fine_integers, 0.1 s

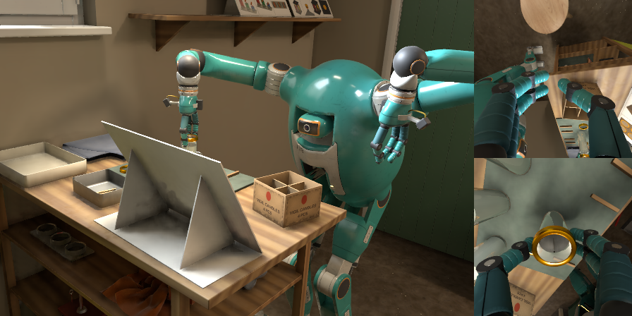R 482 -237 136, 0 -1 -100, -77 -63 0, 46, tips 0 -32 145, 12 30 146, -12 32 147. L 320 370 215, -7 -16 -98, 99 -9 -6, 12, tips 0 16 146, 12 -14 146, -12 -14 146. Base. Camera 1279 912 546, -63 -71 -32, -76 65 4
48181,-23700,13615,28357,-13421,50,4615,0,-3198,14528,1152,3005,14640,-1151,3250,14650,32030,37033,21536,22570,20656,-2538,1227,0,1560,14578,1151,-1375,14646,-1152,-1378,14647,0,0,0

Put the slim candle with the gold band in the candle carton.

48184,-23698,14015,28377,-13430,73,3088,0,-1632,14128,1151,1807,14340,-1151,1851,14350,32026,37033,21531,22570,20657,-2539,1210,0,1557,14583,1151,-1324,14632,-1152,-1334,14635,1,-15,1
